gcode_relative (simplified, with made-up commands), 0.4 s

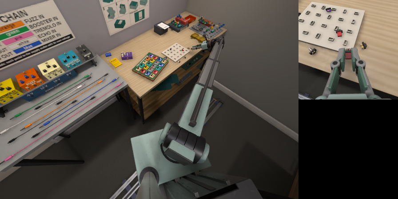R 870 -559 61, 57 60 -56, 72 -69 0, 13. Base. Camera 18 152 790, 47 -13 -87, -27 -96 0

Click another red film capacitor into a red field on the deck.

G91 G1 X2.5 Y76.9 Z9.6 A-11.6 B11.5 C-2.2 S0.3
